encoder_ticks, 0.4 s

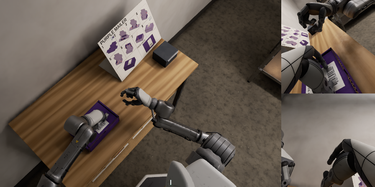R joints -7 26 -14 120 -16 -2 63, 568 -222 164, 75 56 -35, 50 -14 85, 9, tips 17 33 123, 18 69 124, 7 47 80, -11 43 71. L joints 66 34 -68 105 78 -54 -9, 578 -59 76, 0 0 -100, -5 100 0, 20, tips 16 -25 122, 17 -76 123, 7 -47 80, -11 -44 71. Torso joints 781. Base. Camera 170 115 1303, 27 -33 -90, -74 -67 2
1965,2343,1887,3416,1863,2031,2765,9,17,33,123,18,69,124,7,47,80,-11,43,71,2795,2439,1269,3238,2934,1428,1948,20,16,-25,122,17,-76,123,7,-47,80,-11,-44,71,781,0,0,2048

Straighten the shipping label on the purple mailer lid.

1964,2342,1888,3415,1863,2033,2764,9,16,32,122,18,69,124,6,47,80,-11,43,71,2787,2447,1269,3278,2910,1422,1984,20,16,-26,122,18,-76,124,7,-47,79,-11,-44,72,782,0,0,2048
